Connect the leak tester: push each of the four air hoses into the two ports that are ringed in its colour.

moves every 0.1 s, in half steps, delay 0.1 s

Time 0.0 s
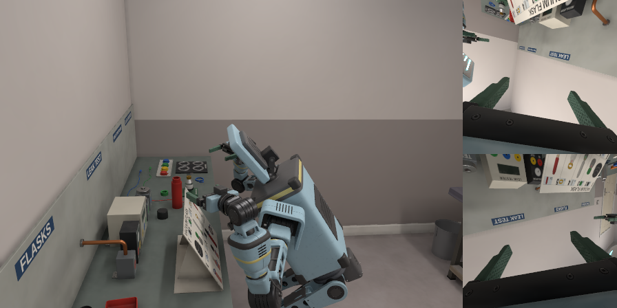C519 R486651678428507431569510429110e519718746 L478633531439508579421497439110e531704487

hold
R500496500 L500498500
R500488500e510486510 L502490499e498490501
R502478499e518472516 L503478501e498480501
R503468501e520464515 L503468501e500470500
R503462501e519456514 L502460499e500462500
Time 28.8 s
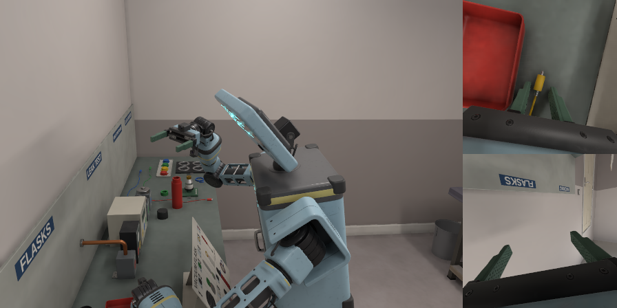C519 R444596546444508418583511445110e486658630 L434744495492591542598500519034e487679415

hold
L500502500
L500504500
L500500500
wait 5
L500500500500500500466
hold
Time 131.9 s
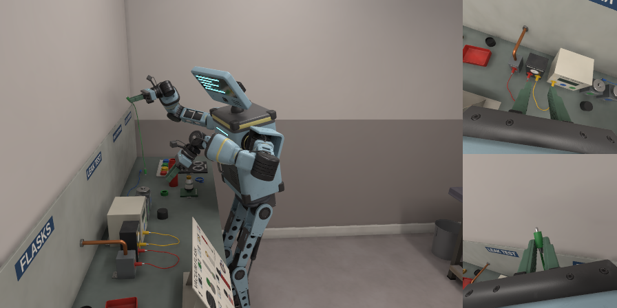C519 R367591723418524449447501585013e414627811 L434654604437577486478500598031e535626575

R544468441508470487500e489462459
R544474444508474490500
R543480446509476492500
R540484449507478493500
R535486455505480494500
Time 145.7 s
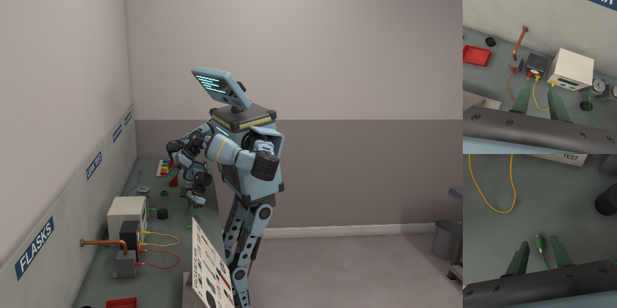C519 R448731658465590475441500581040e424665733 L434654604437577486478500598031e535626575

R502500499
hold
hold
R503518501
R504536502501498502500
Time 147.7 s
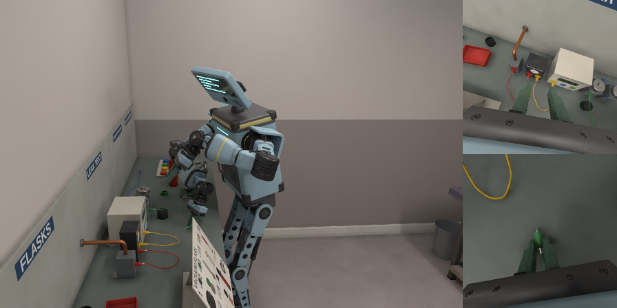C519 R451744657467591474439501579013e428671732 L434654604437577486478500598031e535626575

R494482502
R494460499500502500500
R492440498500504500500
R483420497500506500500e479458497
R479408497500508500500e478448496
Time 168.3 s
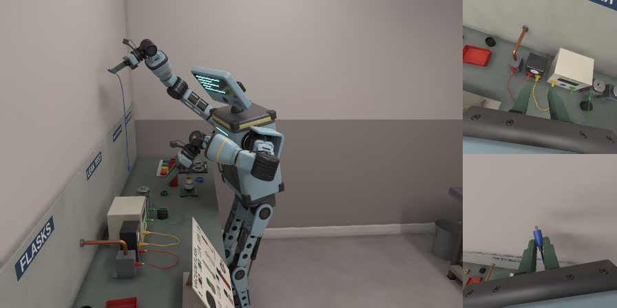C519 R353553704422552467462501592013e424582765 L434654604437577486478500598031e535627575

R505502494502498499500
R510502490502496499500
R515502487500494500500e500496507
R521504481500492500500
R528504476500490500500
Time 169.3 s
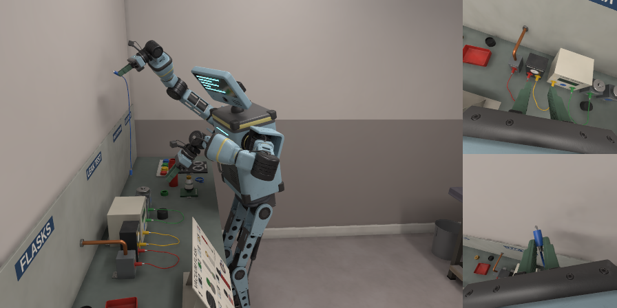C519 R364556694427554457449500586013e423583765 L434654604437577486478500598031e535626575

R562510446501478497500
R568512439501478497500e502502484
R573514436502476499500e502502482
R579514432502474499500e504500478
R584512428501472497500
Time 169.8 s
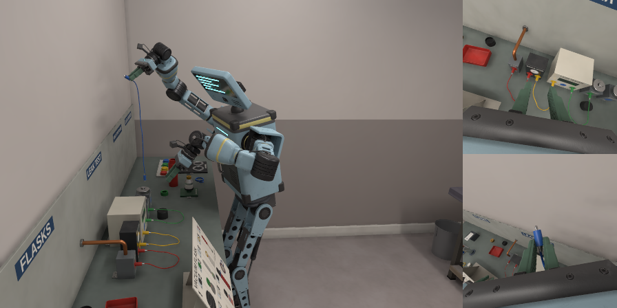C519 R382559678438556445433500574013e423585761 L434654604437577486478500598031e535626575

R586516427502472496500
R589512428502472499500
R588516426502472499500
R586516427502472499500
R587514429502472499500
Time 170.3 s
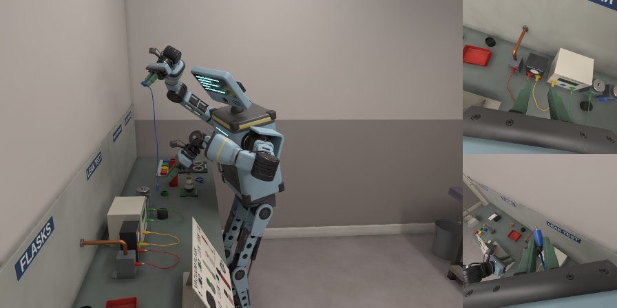C519 R406563659455558432416500555013e425585751 L434654604437577486478500598031e535627575

R584518431502472499500e520500455
R579522434502474499500
R575528439502476499500
R568538444502478499500
R563540450502480499500
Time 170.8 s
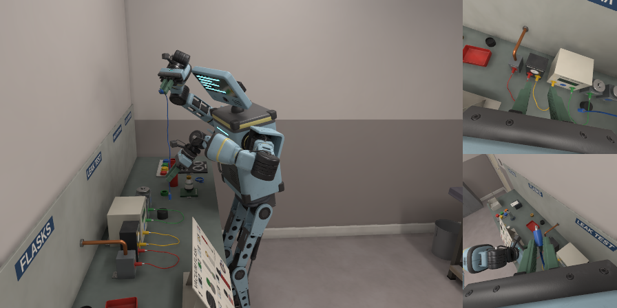C519 R428568640474559424405500532013e430587739 L434654604437577486478500598031e535626575

R557546456502482499500
R552552462502484499500
R541558472502488499500
R533562480503492501500e488524493
R527568489503496501500
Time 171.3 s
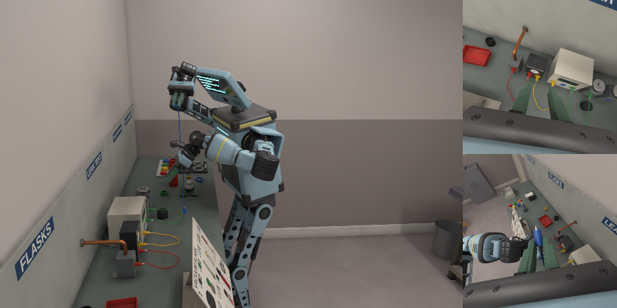C519 R443582629486561422402500517013e430594731 L434654604437577486478500598031e535626575

R521572498
R511578509503502498500
R502582518506504498500
R496588527506508498500
R492590534504512499500
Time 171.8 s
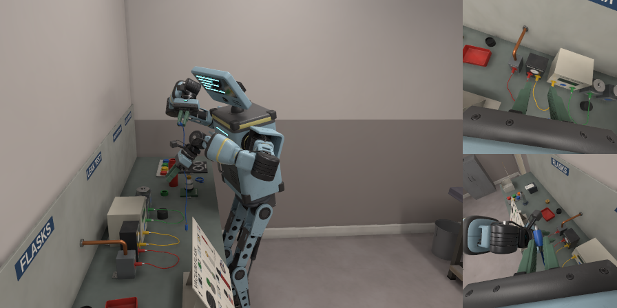C519 R447602629487563424401500517013e424603732 L434654604437577486478500598031e535626575

R486594541506516498500e468534531
R483592546506518498500
R480592552508520497500
R479590555509520499500
R476588560509522499500
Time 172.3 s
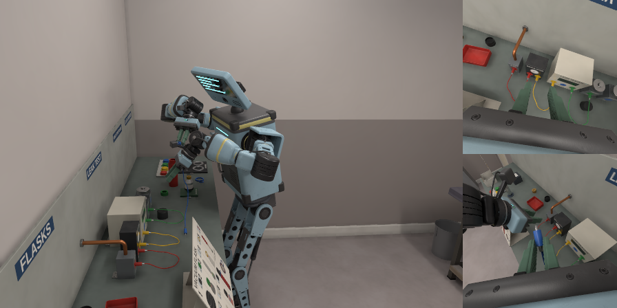C519 R443627641477567430405500532013e415614741 L434654604437577486479500598031e535627575

R473588564508526497500
R475588566508526494500e481530537
R475586566508526494500
R473586567509526496500
R470588566508528494500
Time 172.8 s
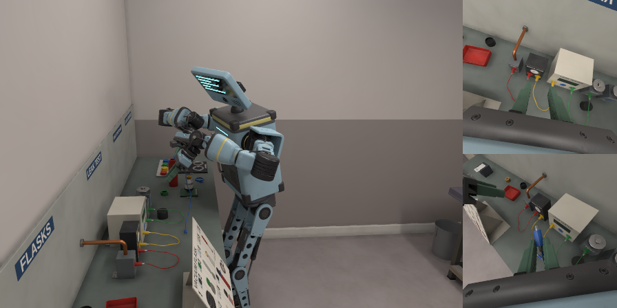C519 R436651658464573442415500553013e410623750 L434654604437577486479500598031e535626575

R472586565508528494500
R473586567508528494500e490540536
R471584568507528493500e491540540
R471586568507528493500e493544543
R470588566507528493500
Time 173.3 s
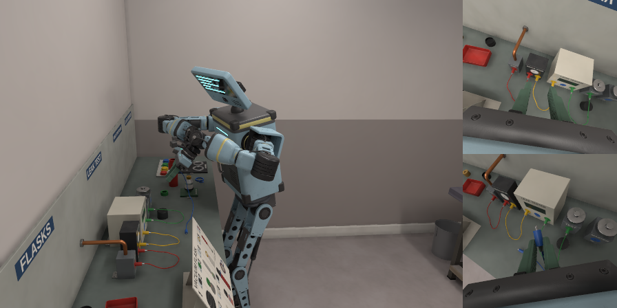C519 R429675676455579458432500573013e407635761 L434654604437577486479500598031e535626575

R468584563507528493500
R468588563506528491500
R470586559504528492500e503544544
R469582555504528492500e505538540
R470576549504526492500e509538538
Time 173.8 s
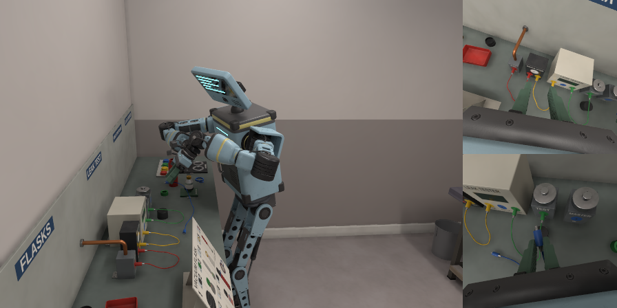C519 R420699694453584475453500588013e407648773 L434654604437577486478500598031e535627575

R474574547504524492500e510536537
R476568543503520493500e510532532
R479562536503518493500e509528528
R481556532501518494500e509524523
R482548527501516494500
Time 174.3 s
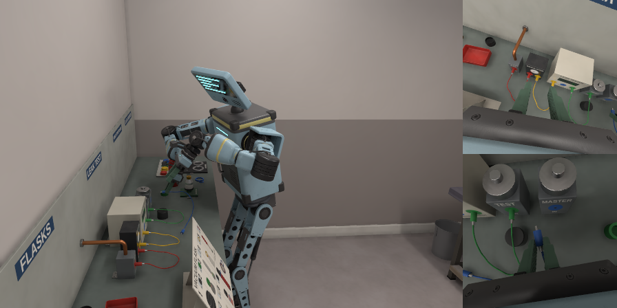C519 R413719706455588488473499596013e409658782 L434654604437577486478500598031e535627575

R484546523501514494500
R485538517501512497500
R488532515501510497500
R491526511501508497500
R490520507
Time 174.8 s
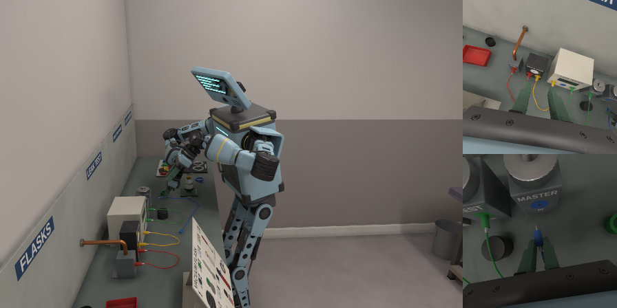C519 R409730711457590494486500599013e411663786 L434654604437577486478500598031e535627575

R493512504500502500500
R497508502500502500500
hold
hold
hold
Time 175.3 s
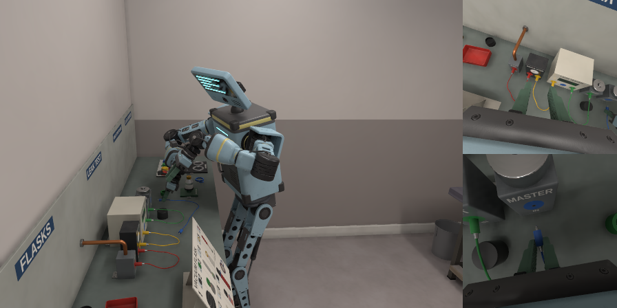C519 R407733713458590496489500599013e412664787 L434654604437577486478500598031e535627575

R490500500
R479500502
R472498502499502498500
R470498501e495486503
R473498499
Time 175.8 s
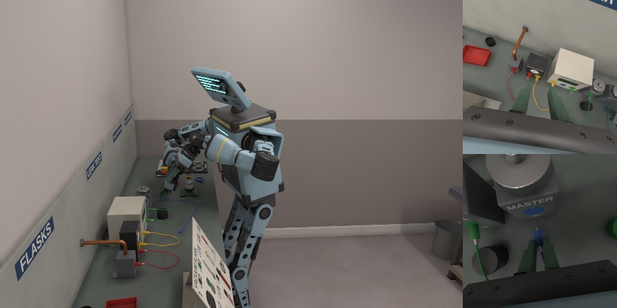C519 R403733713458591496490500599013e412664788 L434654604437577486478500598031e535627575

R478498500
R483500500
R486500500
R486500500501500502500
R486498500
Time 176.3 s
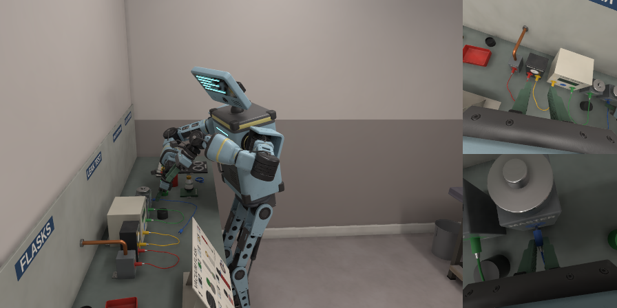C519 R398733713458591495490500599013e411662788 L434654604437577486478500598031e535627575

R482498498501500504500
R476496500499500506500
R471496500498500508500
R468496500
R464496500500502510500
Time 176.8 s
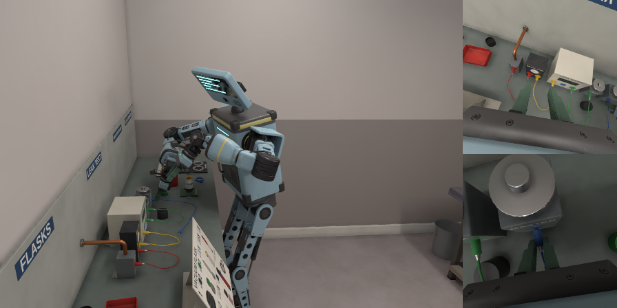C519 R397733713458591495488500599013e411662788 L435654604437577486478500598031e535627575

R458496499
R458496499
R460496501498504511500
R460496501
hold
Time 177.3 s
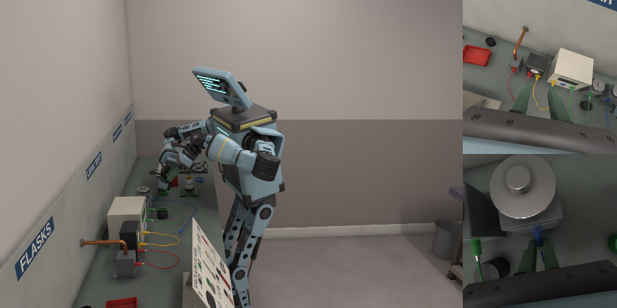C519 R396733712458591495488500599013e411662788 L435653604437576486478500598031e535627575

hold
R462496501
R460496501
R460496501
R460496501
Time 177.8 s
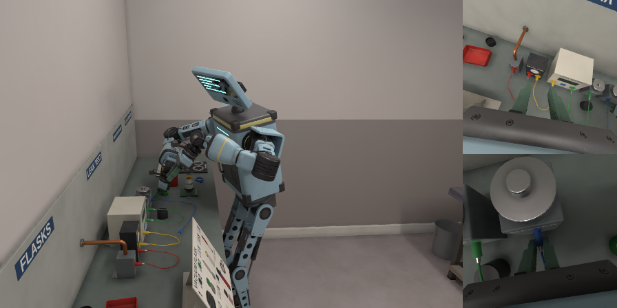C519 R395733712458590495488500599013e411662788 L435654604437577486478500598031e535627575

hold
R458496502
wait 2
R471498500500504510500
R484498501501504504500
R494498502501502502500
R503500501500502500500
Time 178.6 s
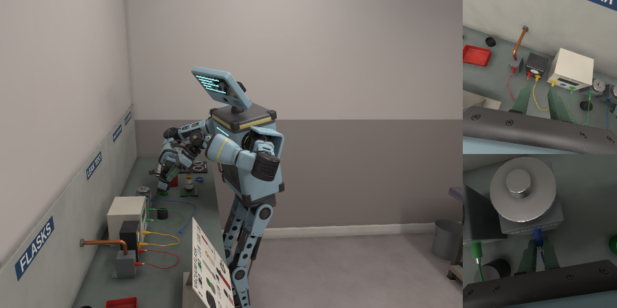C519 R395733712458591496489500599013e411662788 L434654604437577486478500598031e535627575

R506500501500502500500
hold
hold
R500500500500500500500
hold
hold
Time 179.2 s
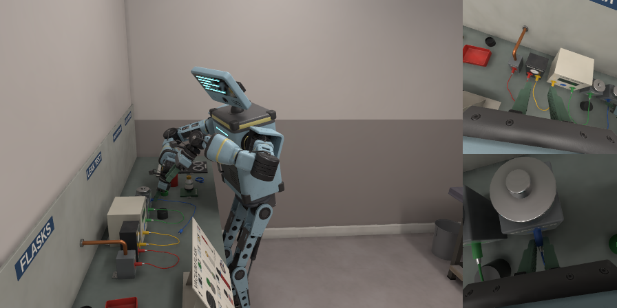C519 R395733712458591496490500599013e411662788 L434654604437577486478500598031e535627575

hold
R503500501500500500518
hold
hold
hold
hold
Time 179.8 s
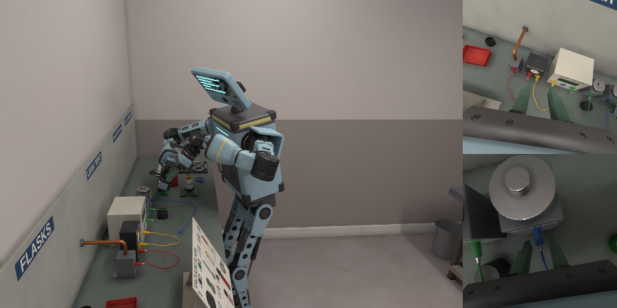C519 R396733712458591496490500599031e411662788 L434654604437577486478500598031e535627575

hold
hold
hold
R497498499
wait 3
R506492501
R510482500
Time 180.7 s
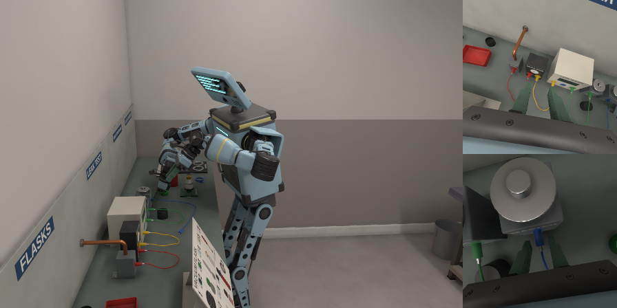C519 R396733712458591496490500599031e411662788 L434654604437577486478500598031e535627575

R514472495500496500500
R520466487499492498509
R525462476500484500500
R530462465502478499500
R533472453502472499500e491484470
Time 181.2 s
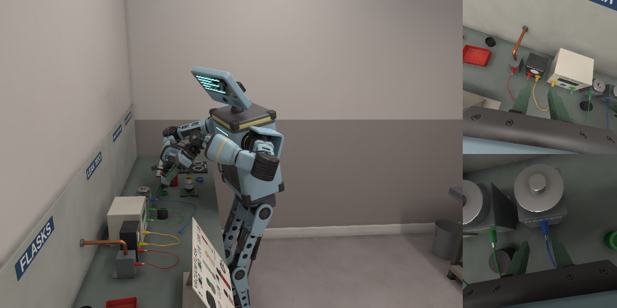C519 R401724709459591492481500598040e410659788 L434654604437577486478500598031e535627575

R536482442500466500500e491486462
R538488438500462500500e493492461
R537490441500462500500e496494462
R537490441499462498500e497494461
R539492440499464498500e499494460
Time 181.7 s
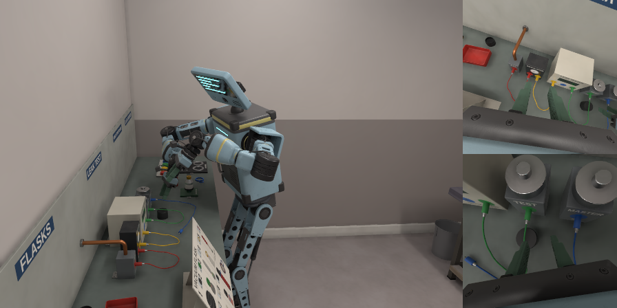C519 R411720693464591479450500587040e408657778 L434654604437577486478500598031e535627575

R539496437500464500500e500496454
R540498434500462500500e503498452
R545508431500462500500e507504447
R547516427499462498500e510508440
R551526422499462498500e516514434
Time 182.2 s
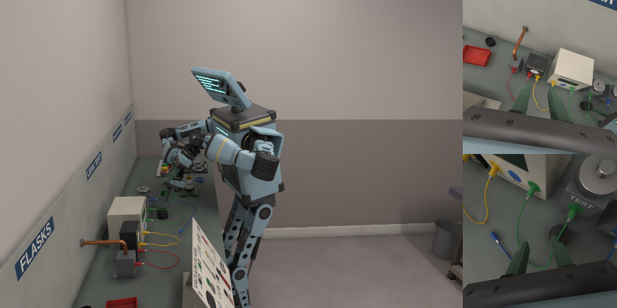C519 R422720675473591468423500564040e409656765 L434654604437577486478500598031e535626575

R554532420498464501500e520518430
R554534420498464501500e527518429
R552536424500466500500e529518432
R544530434500470500500e528514442
R534524448499476498500e525510454
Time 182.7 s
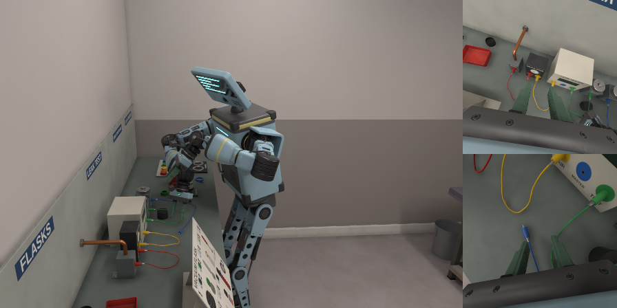C519 R436729654486591461406500535040e415660746 L434654604437577486478500598031e535627575

R524514464499484498500
R514510481500490500500
R507504493
hold
R500500500
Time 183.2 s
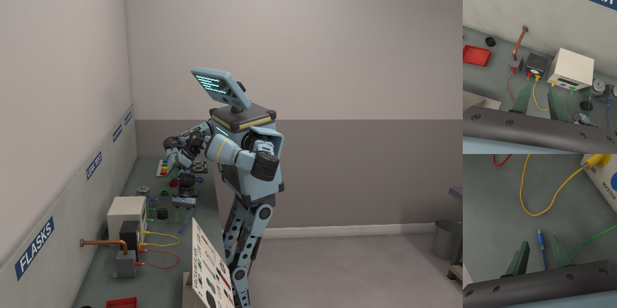C519 R441732647490591459403500524040e419662738 L434654604437577486478500598031e535627575

hold
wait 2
R500518500
R501536497498502501500
R501542497
R502540499
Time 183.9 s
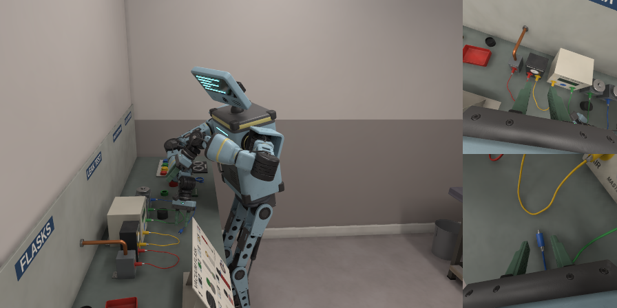C519 R441737647490591459403500525040e421664738 L434654604437577486478500598031e535627575

R500536500500502500500
R500528500
R500514500
hold
hold
hold
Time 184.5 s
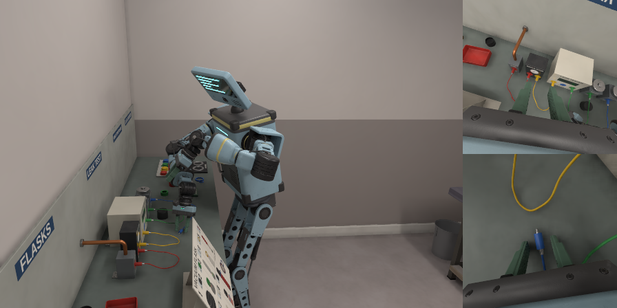C519 R441744646489590459403501526040e423669738 L434654604437577486478500598031e535626575

R500502500501500502460
hold
hold
hold
hold
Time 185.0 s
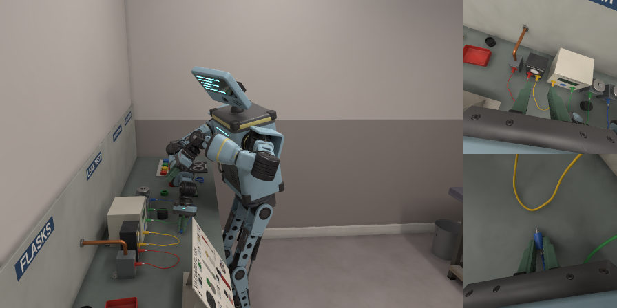C519 R442744646489591459403500526013e423669738 L434654604437577486478500598031e535627575

hold
R498500501
R498494501
R497482499
R496460498499504498500e488476501
R495442496498508497500e484466501
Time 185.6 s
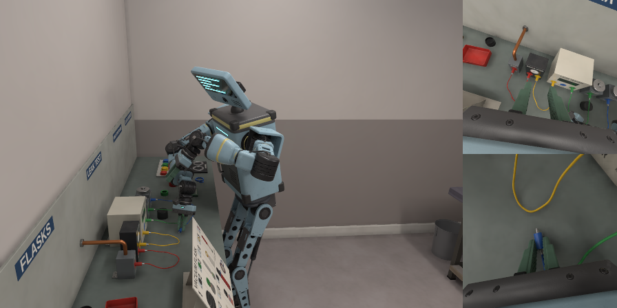C519 R441741647489591459404500526013e423668738 L434654604437577486479500598031e535627575

R489424495499514496500
R487414495499520496500
R483408492498526494500
R480408492497530492500e486458497
R477406491496530493500e488454496
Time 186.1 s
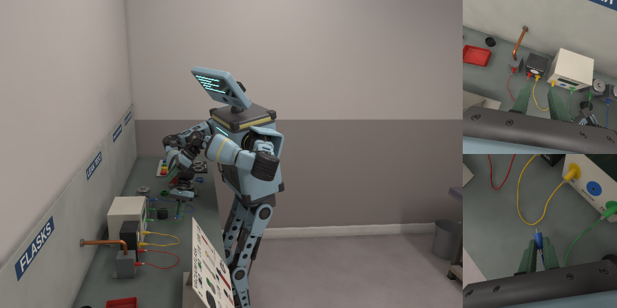C519 R437719645486590460410505543013e418659738 L434654604437577486478500598031e535626575

R477408491496530493500e491458494
R477414491496532493500e496462493
R479424490496532493500e497468492
R478434489494530495500e499472491
R477450491494530495500e500480493
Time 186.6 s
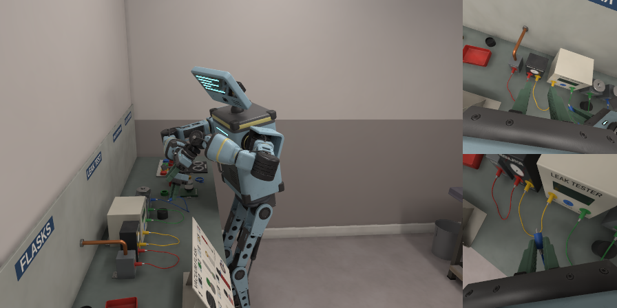C519 R431696643480590461427513567013e416648737 L434654604437577486478500598031e535626575

R477460491494532495500e502484492
R477468491494530495500
R477474491493530497500
R477474491493530497500
R478474493492532496500
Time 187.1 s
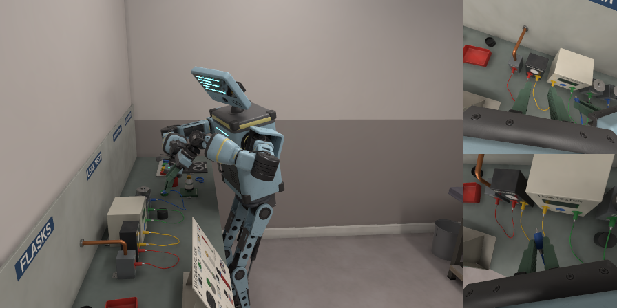C519 R425686640473589463450520584013e417644734 L434654604437577486478500598031e535627575

R478478493493530497500
R478488493492528498500
R478502493493526500500
R482526495494522499500
R488552496497518499500e507522496
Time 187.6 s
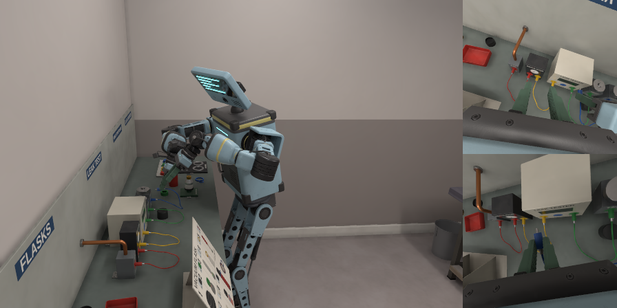C519 R419683639465587465474527593013e418643732 L434654604437577486478500598031e535627575

R490578500497512499500e508536497
R491594501500508500500e510548500
R494606502500506500500e514554500
R494610499500506500500e518554498
R494606499498506501500e521552495
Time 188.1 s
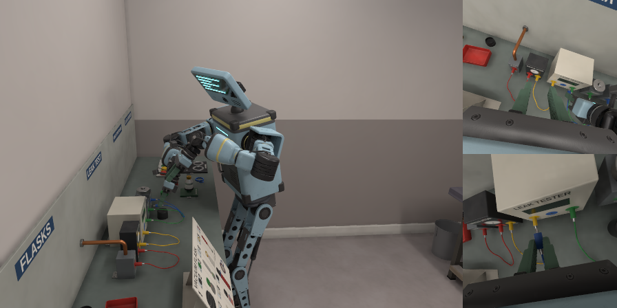C519 R417707638462587468484528595013e421654731 L434654604437577486478500598031e535627575

R496602501500506500500e524550496
R495586503500506500500e523542494
R497568502
R498546501500502500500
R498528501500502500500
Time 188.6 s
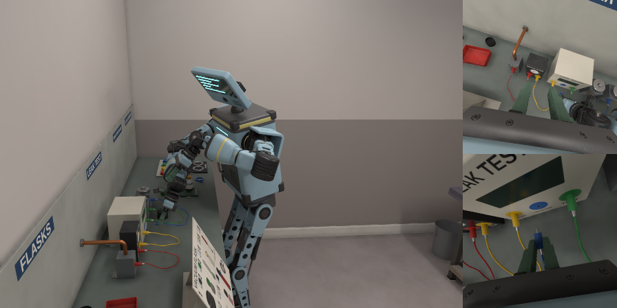C519 R415731638461587470489528595013e427666730 L434654604437577486478500598031e535626575

R500512500
hold
hold
hold
R490498500
R481500501
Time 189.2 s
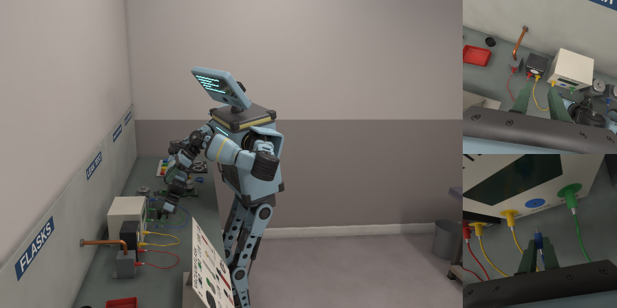C519 R415733638460587470489528595013e428668729 L434654604437577486478500598031e535626575

R475500502
R472500505499502498500
R471500503
R473500504
R478500500
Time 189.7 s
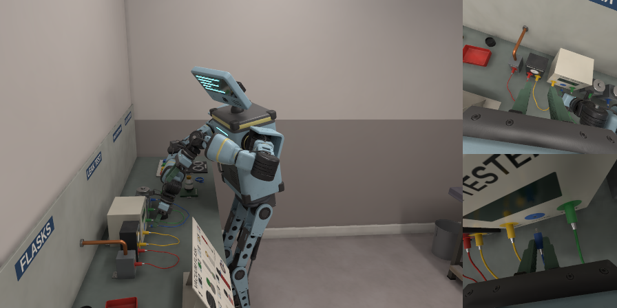C519 R409733639461587470491529595013e427668730 L434654604437577486478500598031e535626575

R482500498
R488500496
R489500498
R487498499499500503500
R486498500
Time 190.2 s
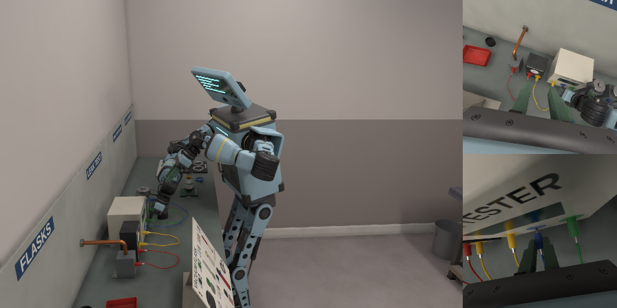C519 R404733639461587470490529595013e427667730 L434654604437577486478500598031e535626575

R482498502501500504500
R478498503499500506500
R471496503e494490499
R468496502500502507500e496488498
R463496503500502510500
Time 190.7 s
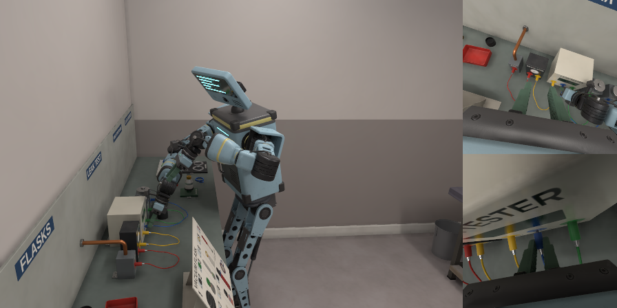C519 R403733639461587469489529595013e427667730 L435654604437577486478500598031e535626575

R461496503
R461496503
R461498503500504510500
hold
hold
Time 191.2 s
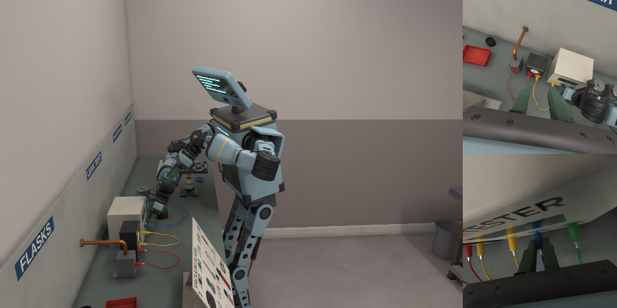C519 R402733639460586469488529595013e427666730 L435653604437577486478500598031e535626575

R459500504
R456502506
R453502505
R453502505500504510500
hold
hold
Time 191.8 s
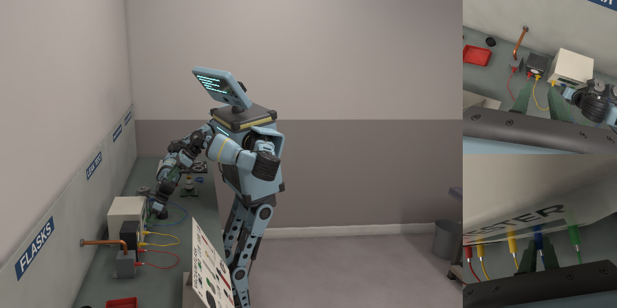C519 R401733639460586468488529595013e426666730 L435654604437577486478500598031e535626575

hold
R472502505501504504500
R483500504501504502500
R494500502502504499500
R503500501501504497500
R503500501
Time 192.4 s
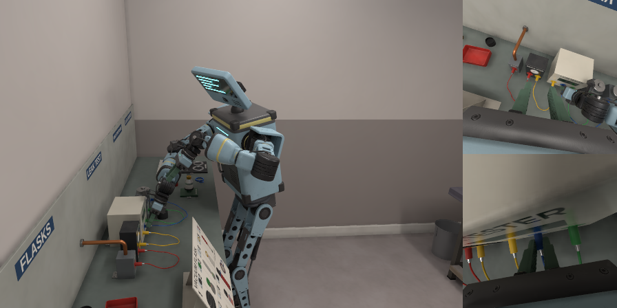C519 R401733639460587469489529595013e427666730 L434654604437577486479500598031e535626575

hold
hold
R503500501502500499518
hold
hold
